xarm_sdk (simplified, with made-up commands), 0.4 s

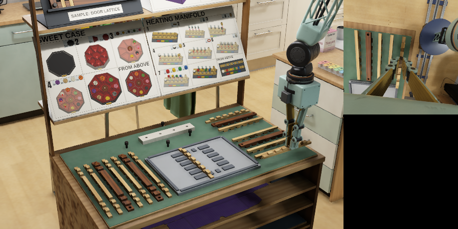R 490 198 74, 0 0 -100, -100 1 0, 11. Base. Camera -620 1306 950, 78 -43 -45, -49 -87 0
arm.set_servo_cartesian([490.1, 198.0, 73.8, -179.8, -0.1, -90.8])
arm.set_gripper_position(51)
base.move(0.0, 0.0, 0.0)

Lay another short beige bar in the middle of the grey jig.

arm.set_servo_cartesian([507.9, 251.4, 91.3, -179.9, 0.2, -106.9])
arm.set_gripper_position(0)
base.move(0.0, -0.1, 0.0)
